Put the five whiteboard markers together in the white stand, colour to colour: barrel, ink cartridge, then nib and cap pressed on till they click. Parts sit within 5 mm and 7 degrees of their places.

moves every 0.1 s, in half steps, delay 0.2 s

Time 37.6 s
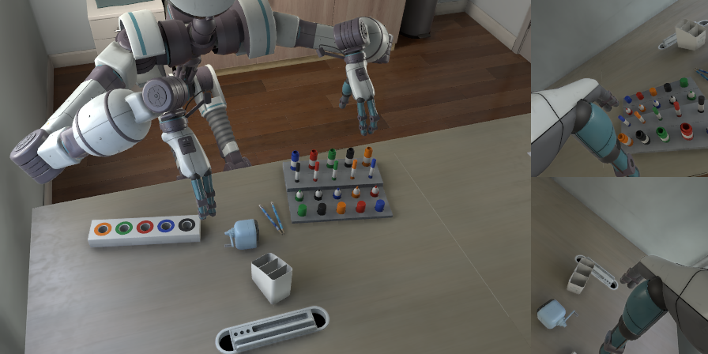C544 R464723468500600500542500409119t521486652i530630654m506630655e354727502 L576740567501600500458500591119t521513652i530370654m506370654e610745679

hold
R500496500 L500498500
R500490500e498486501 L500490500e502480506
R500480500e495474503 L500480500e501462513
R498468501e494462506 L499468503e501450513
R499460503e494456506 L498462501e500448512
R501452502e495448508 L500454500e499444510
R500446500e497442507 L502446499e500440507
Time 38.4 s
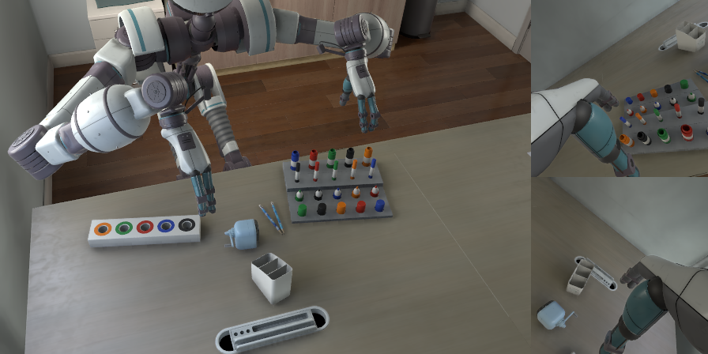C544 R464718468500600500542500409119t521486652i530630654m506630655e354721503 L576735567501600500458500591119t521514652i530370654m506370654e610736681

R500440500e499440506 L500440500e501438502
R500442500e499442506 L500442500e501442502
R500446500499500498500e499446506 L500446500e499448503
R500452500e497450507 L499452498e499452503
R500448500e497446507 L499448498497500499500e498450501
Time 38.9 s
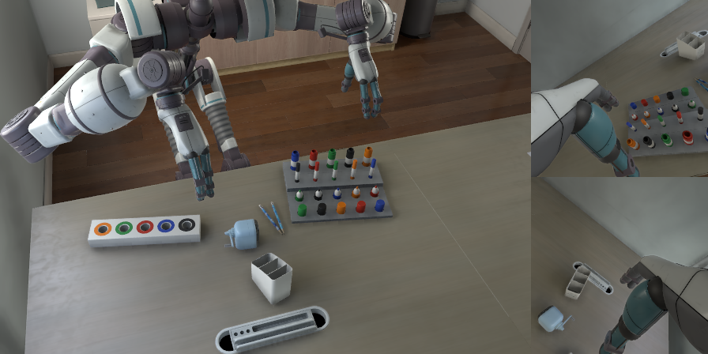C544 R464704468500600500542500409119t521486652i530630654m506630655e354706504 L576721568501600500458500591119t521513652i530370654m506370654e610721682

R500448500e499444506 L499448498e499450503
R500452500e499448506 L500452500e499452503
R500458500498500501500e499454506 L500458500e498456501
R500454500e499452506 L500454500e498456501
R500450500e497448507 L500450500e499454498
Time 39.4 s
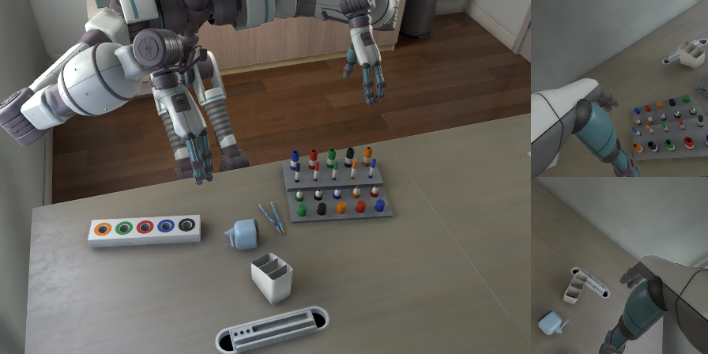C544 R464692468501600499541499409119t521486652i530630654m506630655e353693506 L576709567501600499458501591119t521513652i530370654m506370654e610709682

R500452500e497448507 L500452500e498454501
R498452501e495448508 L500452500e498454501
R500454500e495448508 L500454500e497454502
R500452500e495446510 L500452500e497452502
R500454500e495446510 L498454501e496450505
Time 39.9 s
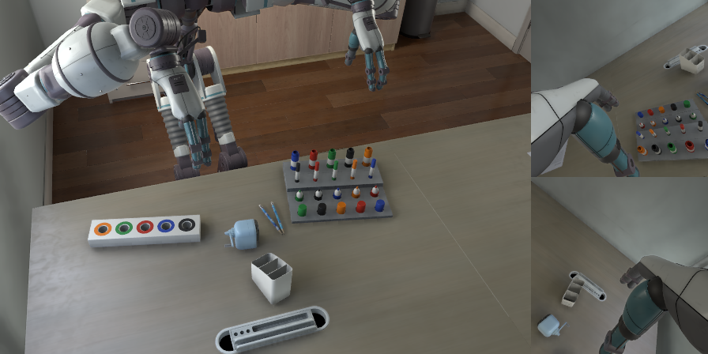C544 R464679468500600499541499409119t521486652i530630654m506630655e353680507 L576697567501600499458502591119t521513652i530370654m506370654e609698682

R498448501e495442510 L500450500e496450505
R499450503499500498500e494444513 L500452500e496452505
R501450502e494442513 L500452500e494452506
R500452500e495440515 L499452503499500498500e494450506
R500458500e495444515 L499458503e493454507
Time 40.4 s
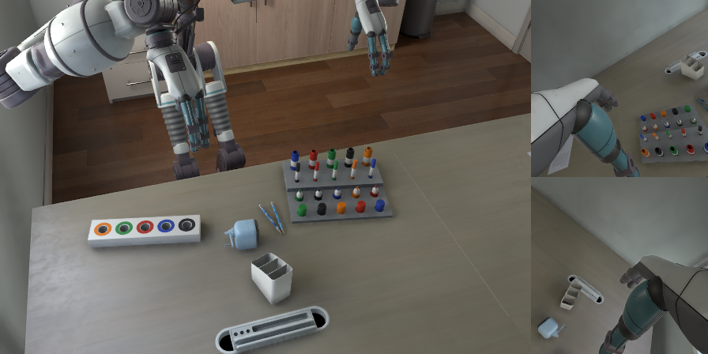C544 R464667469501600498542498409119t521486652i530630654m506630655e352665510 L576685567501600499458502591119t521513652i530370654m506370654e608685683

R498462501e495448518 L500460500e492458505
R500462500e496446519 L500460500e490458506
R499464498500500500500e495444522 L499462498500500500500e488456508
R502478499e494450523 L500476500501500502500e488462510
R501488497501500502500e496464519 L502486499501500502500e490474506
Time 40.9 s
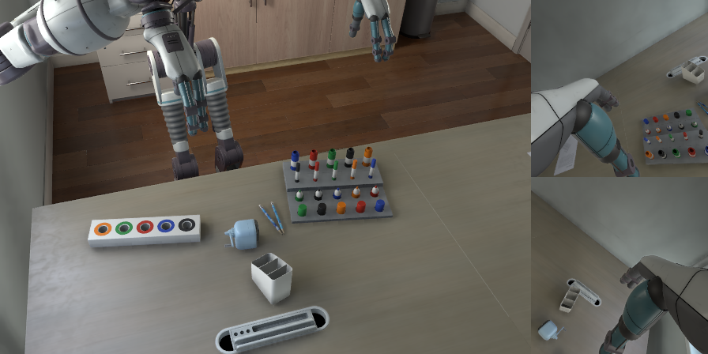C544 R464656469501600498541498409119t521486652i530630654m506630655e351651514 L576674568502600498458502591119t521514652i530370654m506370654e606674684

R501502497e499484510 L502498499503500501500e494490502
R502510496503500501500 L501506497
hold
hold
hold
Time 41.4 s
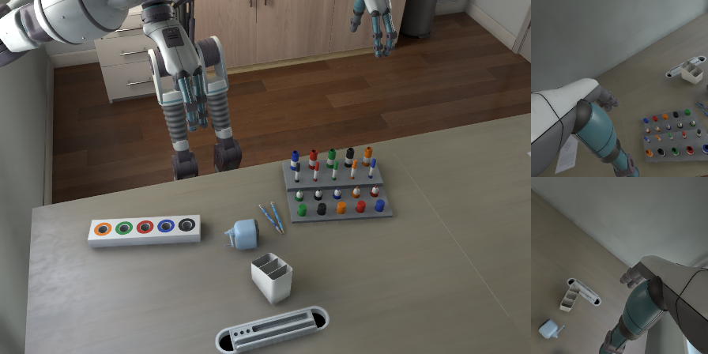C544 R464656468500600501541501409119t521486652i530630654m506630655e350647517 L576673567501600501458500591119t521513652i530370654m506370654e605672685

hold
R499496503
hold
Li502500500m501500500
Li503500500m502500500
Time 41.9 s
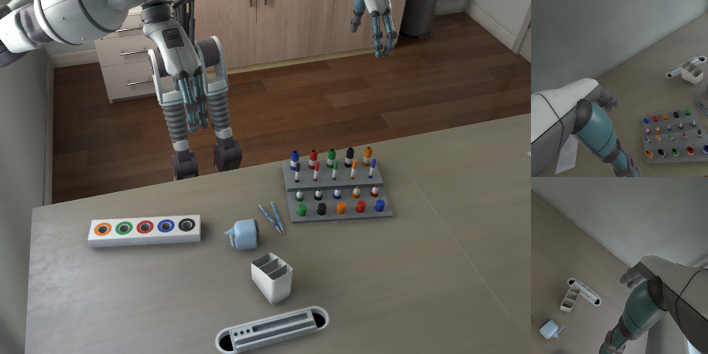C544 R464655468500600500541500409119t521486652i530630654m506630655e350647517 L576672567501600500458500591119t521513652i530370654m506370654e605671685

Li503500500m503500500
hold
hold
hold
hold
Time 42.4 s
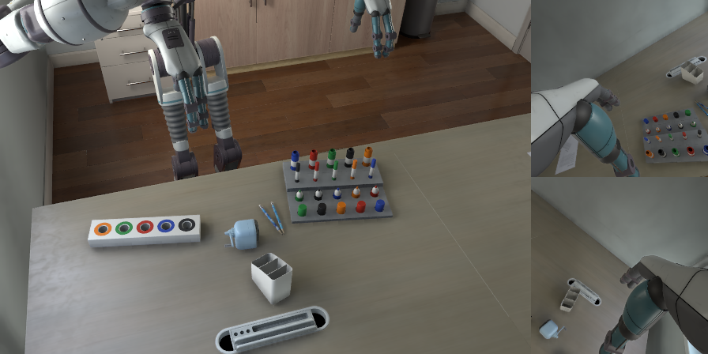C544 R464655468500600500541500409119t521486652i530630654m506630655e350647517 L576672567501600500458500591119t521514652i533371654m509370654e605671685

R491494497 L503516498500502500500t500499500i500504501m500501500
R481488493500502500500 L509538496498504501500t500496501i500507501m500505500
R474482488500506500500 L514570496498506501500t500493501i500510500m500508500
R471478488500506500500 L517590494497506499500t500491501i500510500m500510500
R467476486500506500500 L517606494497508499500t500489500i500510500m500510500
R466478484500506500500 L517608494497508499500t500489500i500510500m500511500
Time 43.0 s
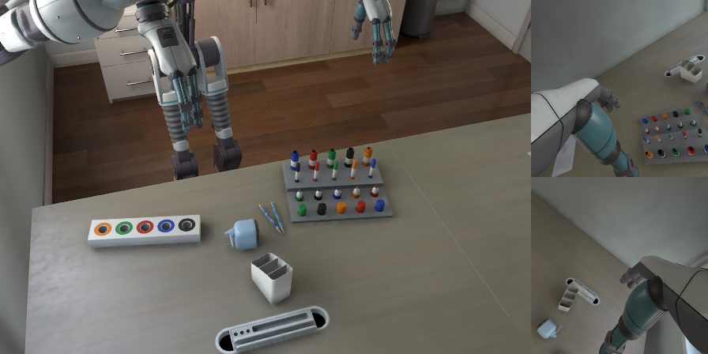C544 R460653466500600500539500408119t521486652i530630654m506630655e348646518 L578682566501600500461501592109t522508653i533381655m509376654e603673692

R466478484500506500500 L517608494497508499500t500490500i500510500m500511500
R464480485498506501500 L516608492496508500500t500490500i500510500m500511500
R464478485498506501500 L516608492496508500500t500489500i500510500m500510500
R467478486500506500500 L517608494496508498500t500489500i500511500m500510500
R467476486500506500500 L517606494496508498500t500489500i500511500m500511500
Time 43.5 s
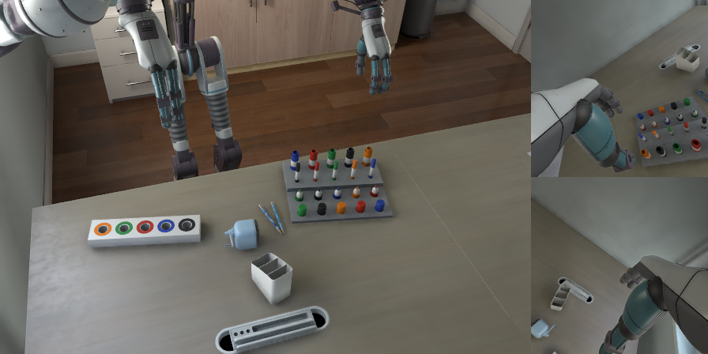C544 R452648462500600500535500406119t521486652i530630654m506630655e343644520 L582709564501600498468503595075t522491653i533397655m509394654e600676701

R466478484500506500500 L516608492497508499500t500490500i500505500m500511500
R466478484500506500500 L516608492496508500500t500492500i500504500m500505500
R466480484500506500500 L515608493496508500500t500498500m500504500
R467480486500506500500 L516602495497508499500t500498500
R467480486500506500500 L513594494497508499500t500495499i500504499m500504499
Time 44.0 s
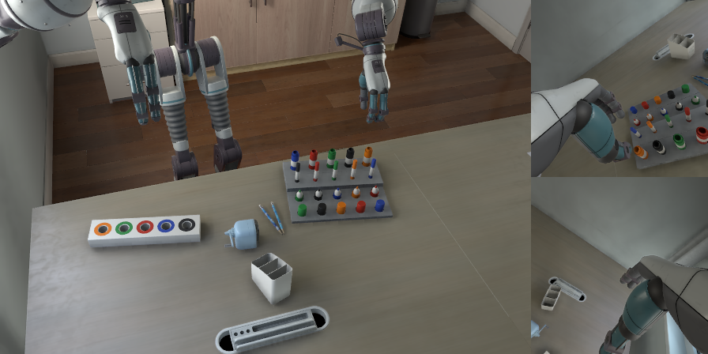C544 R443642459500600500530500405119t521486652i530630654m506630655e340641521 L587736562501600495475505597047t522476653i533409655m509408654e597684704

R474484488 L509572496t500499500i501500500m500501500
R481490493500504500500 L506548498497504499500t499500500m500499500
R491494497 L502522499t500501500
hold
hold
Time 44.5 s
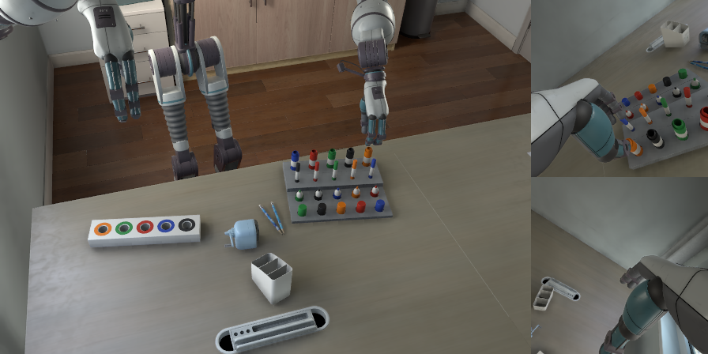C544 R437639456501600500526500403119t521486652i530630654m506630655e338640522 L589755561501600493480507598043t521474653i534410655m509410654e594691704

hold
L510514508t500497500i500504500m500503500
L517530515t500496500i500505500m500505500
L516554514i500505500
L506564506t500497500i500505500m500505500e489524498
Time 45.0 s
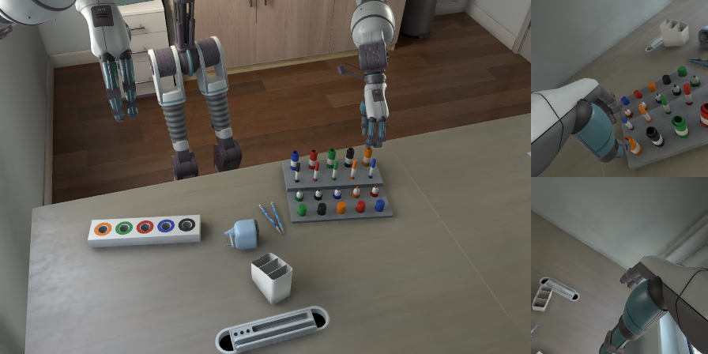C544 R437639455501600500526500403119t521486652i530630654m506630655e338640522 L591758563501600493480507598038t522472653i534413655m509412654e594691705

L500560500t500497500i500505500m500505500e488526496
L500538500t500497500i500505500m500505500
L500516500t500497500i500505500m500505500
L498508501t500497500i500505500m500505500
Lt500496500i500506500m500505500
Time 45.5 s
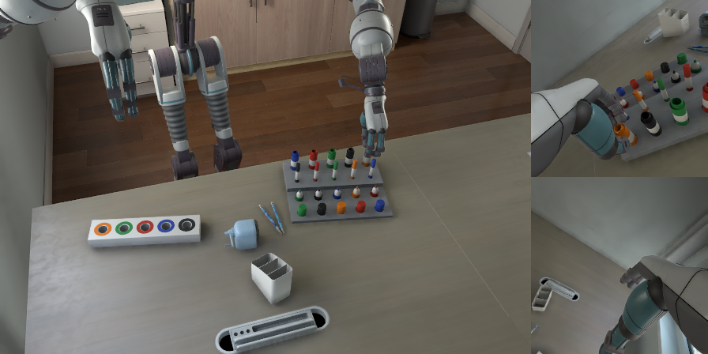C544 R437638455501600500526500403119t521486652i530630654m506630655e338640522 L591769563501600493480507598026t522467653i534421655m509420654e591695705

Li500506500m500505500
Lt499496500i500506500m500505500
Lt499500500i499501500m501500500
Lt500495499i499502499m500501499
Lt501489497i499504498m500504498
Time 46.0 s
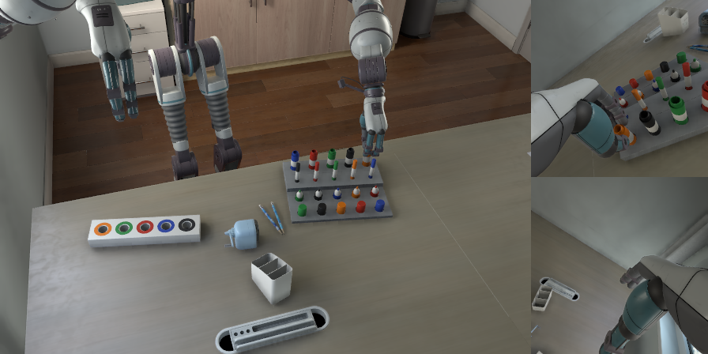C544 R437639456501600500526500403119t521486652i530630654m506630655e338640522 L591770563501600493480507598018t521465653i534428655m509425655e591696705

Lt502485496i499507497m499507497
hold
Li499507498m499507497
hold
Lt501487497
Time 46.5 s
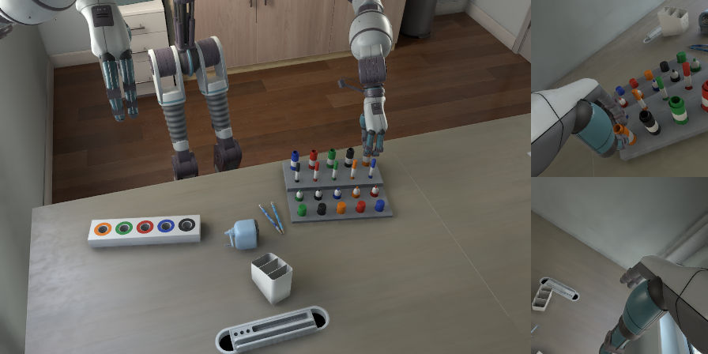C544 R437639456501600500526500403119t521486652i530630654m506630655e338640522 L591770563501600493480507598016t522463653i534428654m508426654e591696705

L500484500i498507498
L500458500
L502424499
L500398500
L487390494
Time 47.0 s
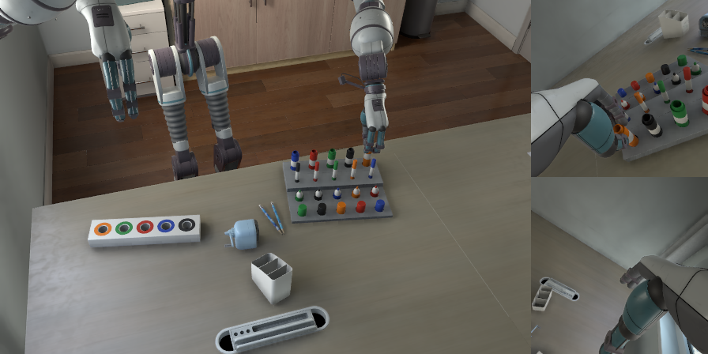C544 R437638456501600500526500403119t521486652i530630654m506630655e338640522 L591762563501600493480507598016t522463653i534428655m508426654e593692706

L463396486500502500500
L434422476500504500500
L409454466500506500500
L393484459503506501500
L386500457501506502500
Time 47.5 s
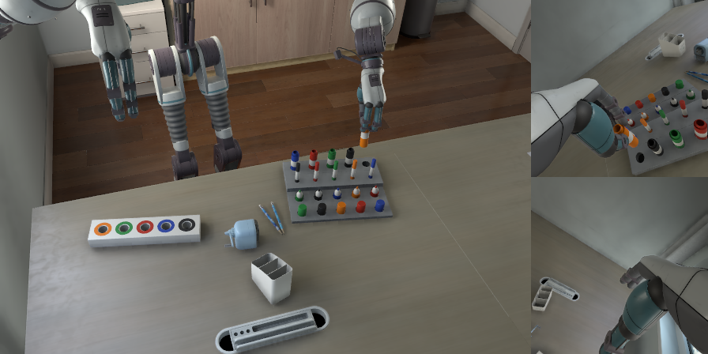C544 R437639456501600500526500403119t521486652i530630654m506630655e338640522 L580740559501600493482508598016t521463653i534428655m508426654e596688702

L386504457500506500500
L386506459500506500500
L388504458500506500500
L386506459500506500500
L386508459500506500500
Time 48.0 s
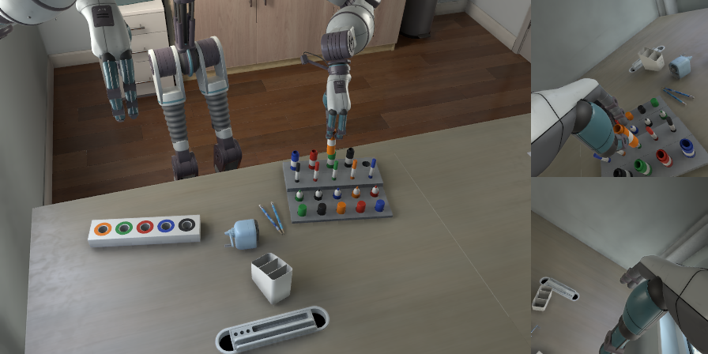C544 R437638456500600500526500403119t521486652i530630654m506630655e338640522 L552741548501600493487507599016t521463653i534428655m508426654e588709684

L386506459500508500500
L388506458
L388506458500506500500e449552414
L388506458498506501500e446546416
L388506458498508501500
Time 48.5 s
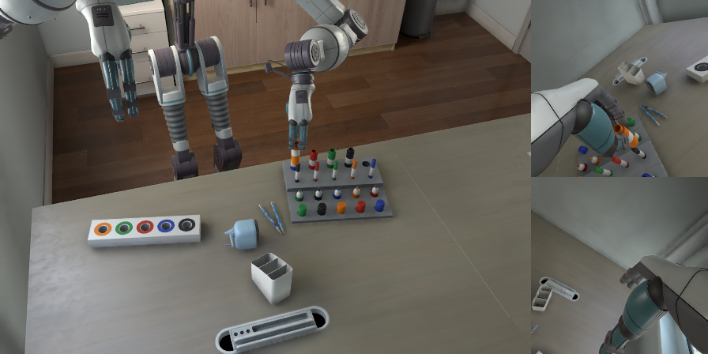C544 R437638456500600500526500403119t521486652i530630654m506630655e338640522 L523743537500600494492506599016t521463653i534428655m508426654e576724663

L388504458498506501500
L386506459500506500500
L386506459500506500500
L386506459500506500500
L388506458500506500500e430520424
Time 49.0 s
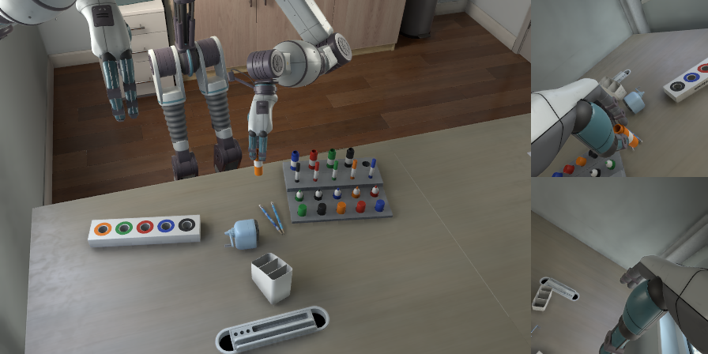C544 R437639456500600500526500403119t521486652i530630654m506630655e338640522 L495745527500600493498507600016t521463653i534428655m508426654e559734642

L388506458500506500500e428514425
L388506458498506501500e426512429
L387506461498506501500
L387506461500506500500
L388504458499506498500
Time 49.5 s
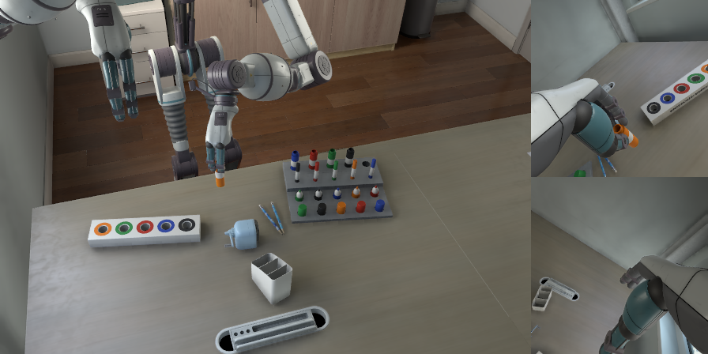C544 R437639456500600500526500403119t521486652i530630654m506630655e338640522 L467747516499600494503506600016t521463653i534428655m508426654e540739624

L386506459498506501500e421498439
L387508461498506501500
L389506460498506501500
L388504458498506501500
L388506458498506501500e422482445
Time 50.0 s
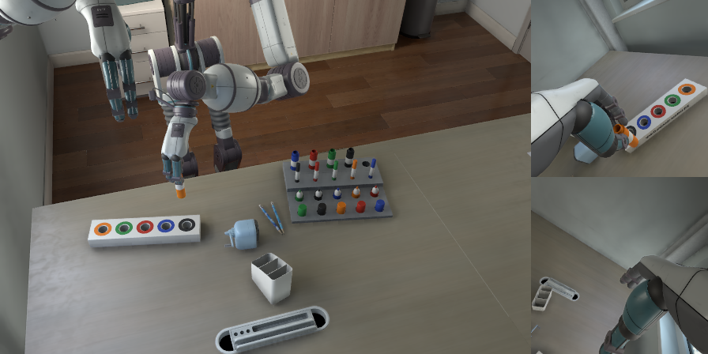C544 R437639456500600500526500403119t521486652i530630654m506630655e338640522 L439748505500600494508506599016t521463653i534428655m508426654e519738608

L386506459498508501500e449456428
L388506458498508501500e470430410
L389508460498506501500e477412401
L391514460499506503500e470408405
L395522463499506503500e463406412
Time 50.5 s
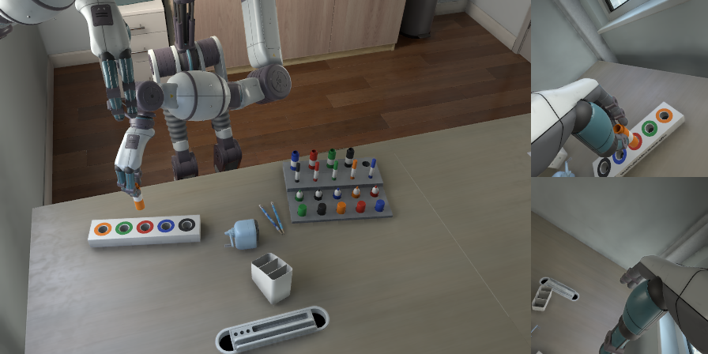C544 R437638456501600500526500403119t521486652i530630654m506630655e338640522 L410750494500600493514507599016t521463653i534428655m508426654e506725588

L416528469e465418430
L445536481e475440454
L475530490501502502500e492468477
L493516497e501486490
hold
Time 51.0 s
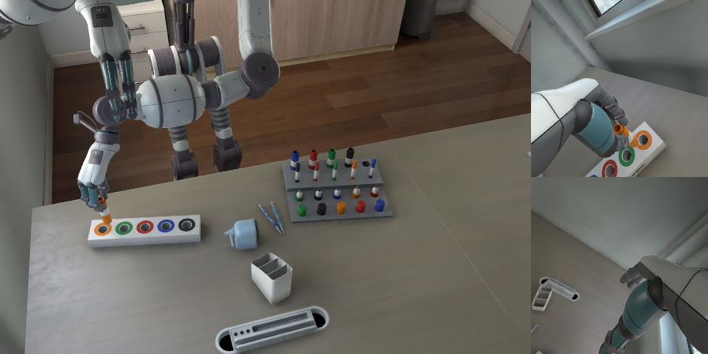C544 R436639455501600500526500403119t521486652i530630654m506630655e338640522 L392757487500600493517507598016t521463653i534428655m508426654e498708573

hold
hold
L499490498498506501500e510486494
L496482498498514501500e518470484
L488492496500522500500e515458476
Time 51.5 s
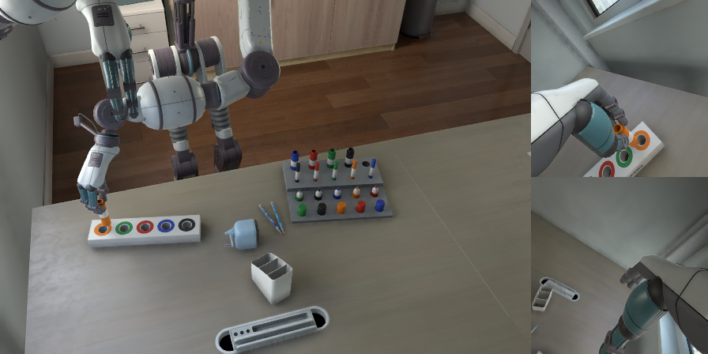C544 R437639456501600500526500403119t521486652i530630654m506630655e338640522 L392757488499600493518507598016t521463653i534428655m508426654e499707573

L479516497502526499500e504472483
L481524496500522500500e500488493
L491518497501516502500
L499510498501508502500
hold
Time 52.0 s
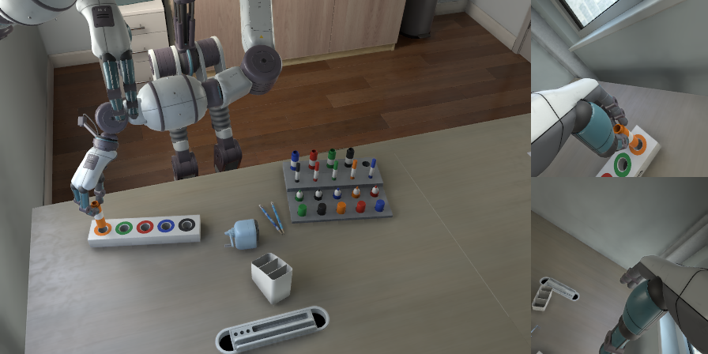C544 R437639455501600500526500403119t521486652i530630654m506630655e338640522 L388759486498600494535507593016t521463653i534428655m508426654e501701569

hold
hold
hold
L499504498504500502500
L500508496507500503500
L502514496507500503500
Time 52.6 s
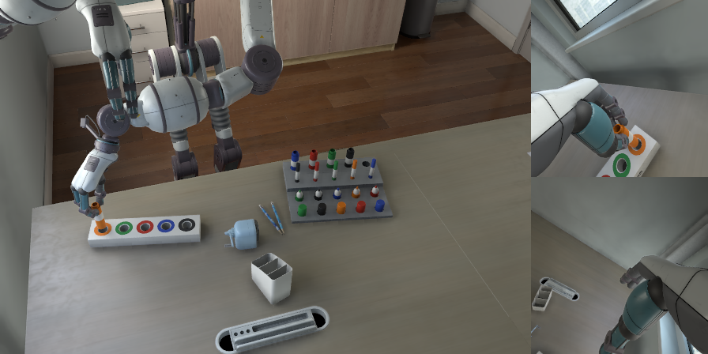C544 R437639456501600500526500403119t521486652i530630654m506630655e338640522 L388759486497600494536507593016t521463653i534428655m508426654e501701569

L502518499
L502522499
L500524500
L500530500
L498534501
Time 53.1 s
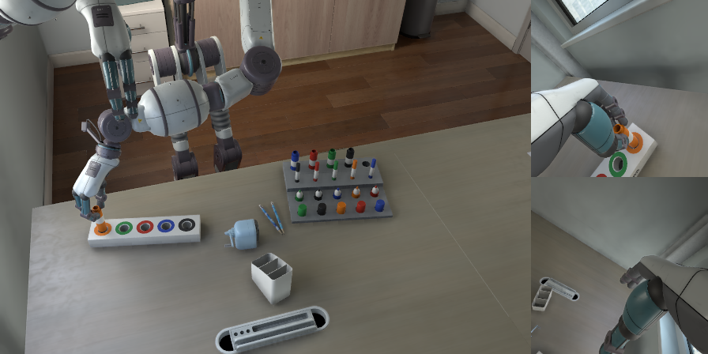C544 R437639456501600500526500403119t521486652i530630654m506630655e338640522 L389764486496600498536504593016t521463653i534428655m508426654e500703570

L500528500
L500518500
L500510500m500506498
hold
hold
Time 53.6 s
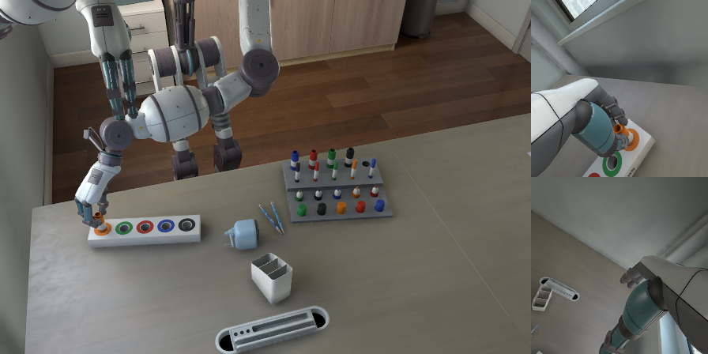C544 R437638456501600500526500403119t521486652i530630654m506630655e338640522 L389770486496600497536504593016t521463653i534428655m508426654e499706572

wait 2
L500500500t501493499i499504499m500503499
Lt501500500i500501500m500501500
Lt500501500i500499500m500499500
L500500500
Lt500500499i500499500m500499500
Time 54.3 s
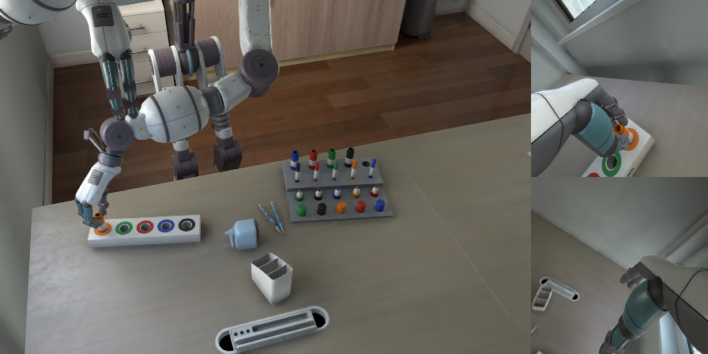C544 R437639456501600500526500403119t521486652i530630654m506630655e338640522 L388770486496600497536504593018t522464653i534428655m508425655e499706572

Lt500501500i500499500m500498500
Lt500505500i500494500m500494500
Lt500508500i500486499m500489499
Li500488499m500491500
Lt500503500i500493500
Lt500499500m501499500
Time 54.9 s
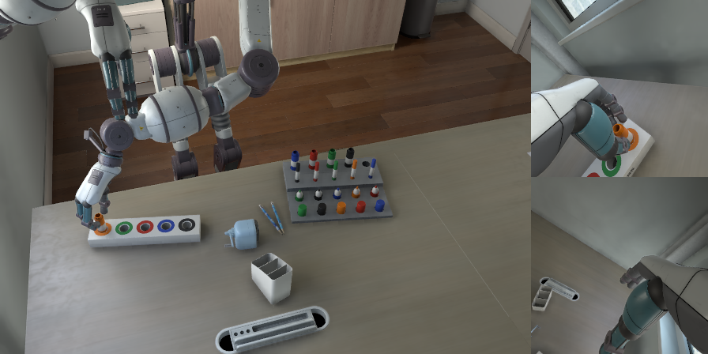C544 R437639456501600500526500403119t521486652i530630654m506630655e338640522 L388770486496600497536504593037t521472653i534415654m508414654e499706572

L500486500
L500462500i500501500e509478487
L513436506
L537420514499502498500
L567430526
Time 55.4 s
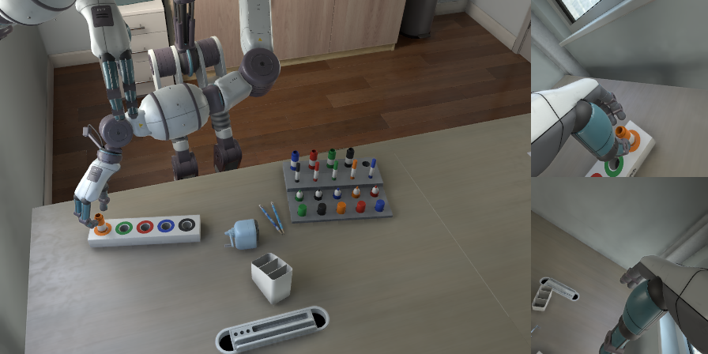C544 R437638456501600500526500403119t521486652i530630654m506630655e338640522 L389763486496600497536504593037t521471653i534414655m509413654e501702570

L589452535502504499500e602484511
L606482543502504499500e615492524
L612498545502504499500e618498536
L612502545500504500500e614502543
L610504546501504502500e612498549
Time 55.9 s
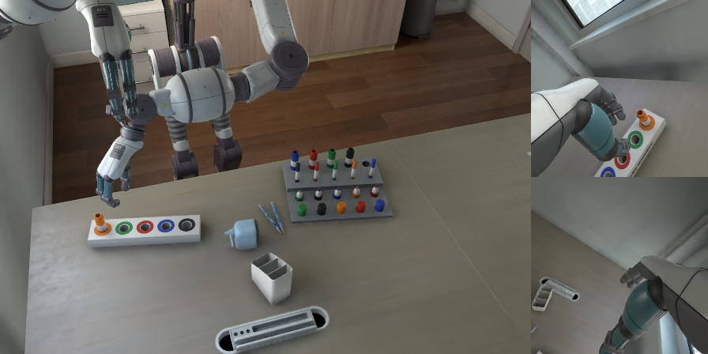C544 R437639456501600500526500403119t521486652i530630654m506630655e338640522 L411753495496600496539505592037t522471653i534414655m509413654e526700574

L611506547502504499500
L613506546502504499500
L612506545502504499500e602488563
L612506545502504499500e602484565
L612504545500504500500e598478568
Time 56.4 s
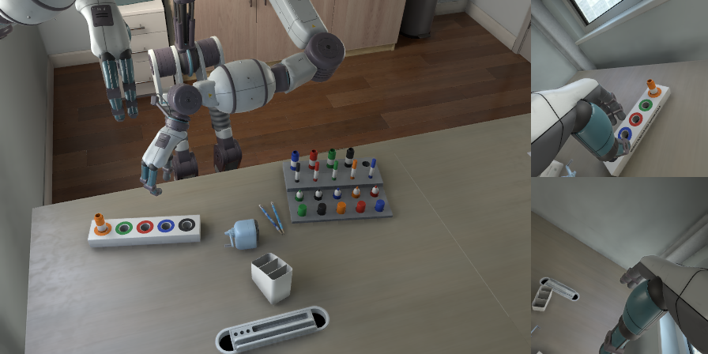C544 R437639456501600500526500403119t521486652i530630654m506630655e338640522 L438754507496600496542505591037t521471653i534414655m509413654e552699589

L611506547500504500500
L613506546502504499500
L610504546503504501500
L610504546503504501500e582466583
L610504546500504500500e577460583
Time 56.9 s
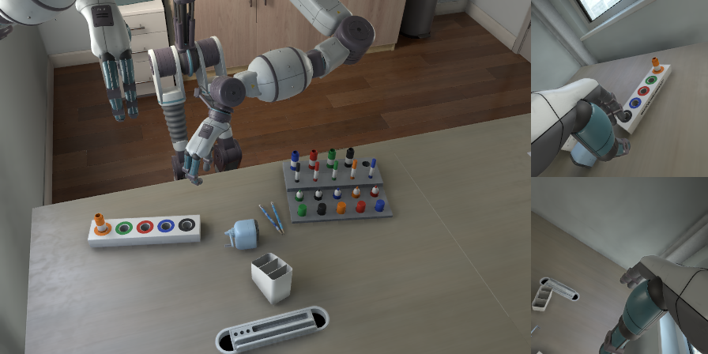C544 R437638456501600500526500403119t521486652i530630654m506630655e338640522 L466755519496600496545506589037t521471653i534414655m509413654e575694608

L611504543500504500500e572456587
L610506546500504500500e566460591
L611504543500504500500e560456590
L610504546502504499500
L612504545502504499500
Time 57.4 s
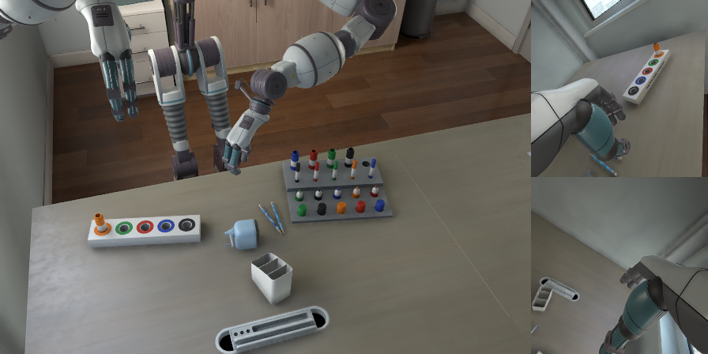C544 R437639456501600500526500403119t521486652i530630654m506630655e338640522 L493756531496600495548507587037t521471653i534414655m509413654e593684631

L611504543500504500500
L609506544
L610504546500502500500e532446584
L610504546500504500500
L611502543500504500500
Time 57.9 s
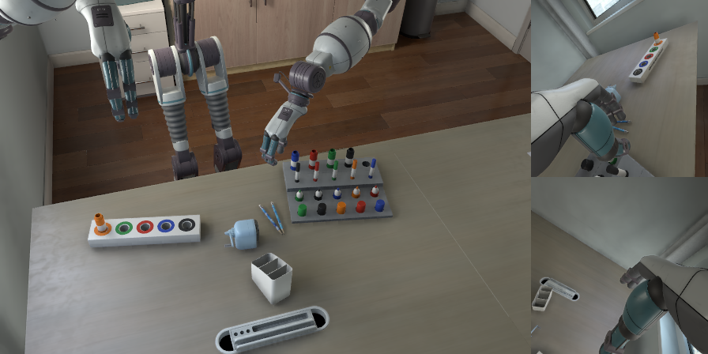C544 R437639456501600500526500403119t521486652i530630654m506630655e338640522 L521757542496600495551507586037t521471653i534414655m509413654e603673654

L611506543502504499500
L612506545502504499500
L609506544500504500500
L605510542
L588516536500502500500
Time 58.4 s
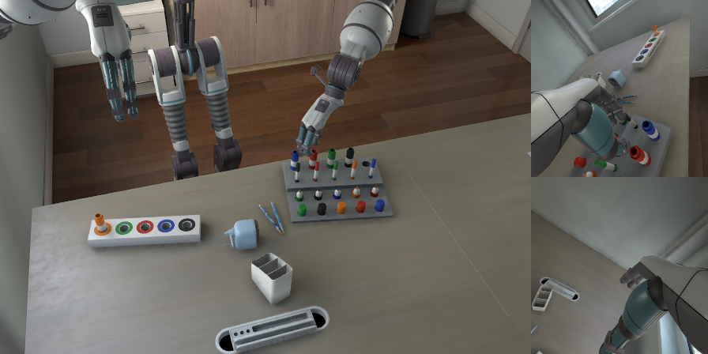C544 R437639456501600500526500403119t521486652i530630654m506630655e338640522 L548757554496600494554507584037t521471653i534414655m509413654e607663674

L561522525e500490526
L533520514502502499500
L514510503
hold
hold
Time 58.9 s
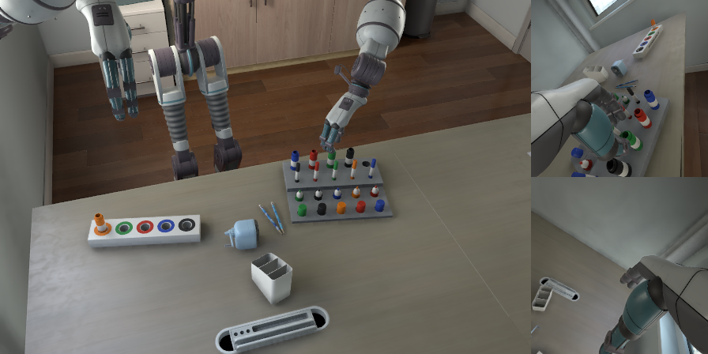C544 R437639456501600500526500403119t521486652i530630654m506630655e338640522 L562761560496600494555507583037t521471653i534414655m509413654e607660681

hold
L498524501t500499500i500502500m500501500
L498544501t500496500i500506500m500504500
L499552503
L502536499t500496500i500506500m500504500
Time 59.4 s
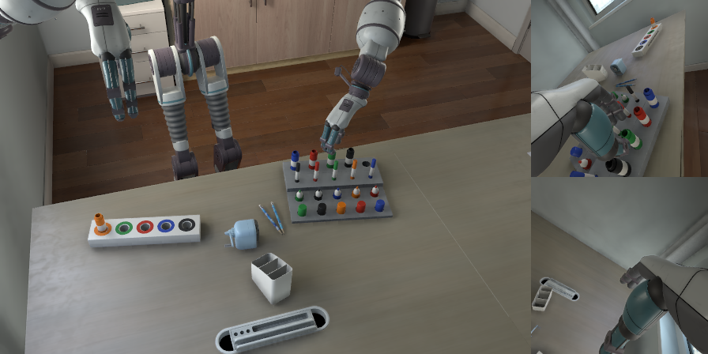C544 R437638456501600500526500403119t521486652i530630654m506630655e338640522 L562766560496600495555507583034t522470653i534416655m509415654e607662679

L498520501t500497500i500506500m500504500
L498506501t500497500i500506499m500504500
Lt500497500i500506499m500504500
Lt500496500i500505500m500504500
Lm500504500
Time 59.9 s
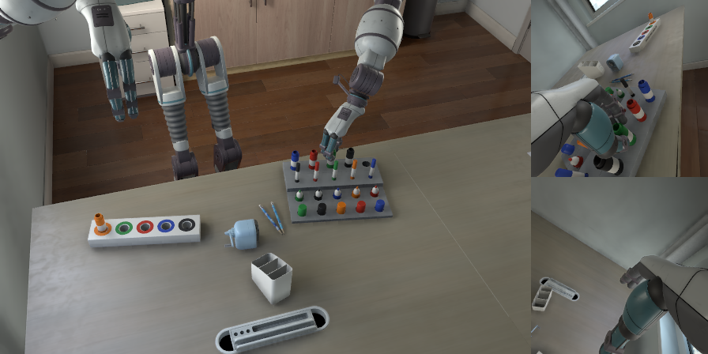C544 R437638456501600500526500403119t521486652i530630654m506630655e338640522 L562770560496600495555507583021t522465653i534426654m509421654e607664678

Lt500501500m499500500
Lt500495499i499501499m499502499
Lt500490497i499503498m500504498
Lt501485496i499505498m500506498
Lt501487497
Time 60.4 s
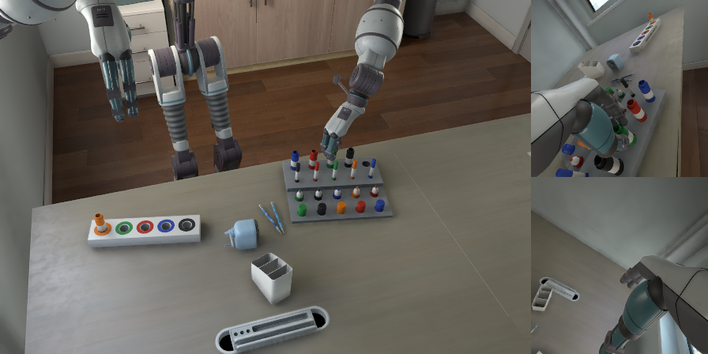C544 R437639456501600500526500403119t521486652i530630654m506630655e338640522 L562770560496600495555507583017t522462653i534428654m509423654e607664678

Li499506498
Lm500507497
hold
L500486500
L500462500
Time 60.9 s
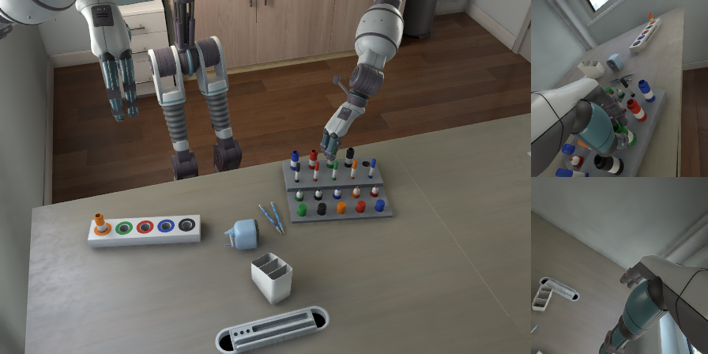C544 R437639456501600500526500403119t521486652i530630654m506630655e338640522 L562770560496600495555507583015t522461653i534429654m509423654e607664678

L502430499
L499404498
L487396494e505462518
L464400485e504468500
L437426472e504484473
